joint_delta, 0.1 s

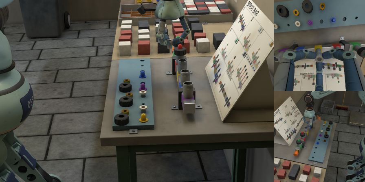R joints -2 31 83 -1 59 -51, 552 22 162, 0 0 -100, 59 81 0, 18, tips 0 -17 132, 15 8 132, -15 8 132. Torso joints 282. Base. Camera 447 -1407 647, -1 91 -41, 100 -1 -4

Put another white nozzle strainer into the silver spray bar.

R509547419502528495485t500504498i494497496m507496496 B500500500
